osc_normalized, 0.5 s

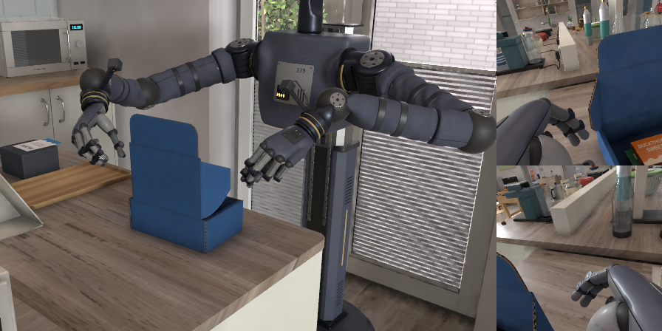R 689 -74 1035, -10 70 -70, 99 13 -1, 38, tips 14 20 124, 24 74 126, 7 74 125, -10 40 66, -22 39 60. L 552 212 1018, 24 -46 -85, -97 -17 -18, 25, tips 15 -27 125, 24 -66 125, 7 -67 126, -10 -40 66, -21 -39 60. Base. Camera 1328 833 1379, -73 -60 -32, -64 77 2

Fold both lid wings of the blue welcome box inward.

[0.000, 0.000, 0.000, 0.000, 0.000, 0.000, 0.20, 0.000, 0.000, 0.000, 0.000, 0.000, 0.000, 0.000, 0.000, 0.000, 0.000, 0.000, 0.000, 0.000, 0.000, 0.000, 0.078, 0.115, 0.053, -0.395, 0.085, 0.381, 0.40, -0.002, 0.017, 0.000, 0.000, -0.017, 0.000, 0.000, -0.019, 0.000, 0.000, 0.000, 0.000, 0.000, 0.000, 0.000, 0.000, 0.000, 0.000]
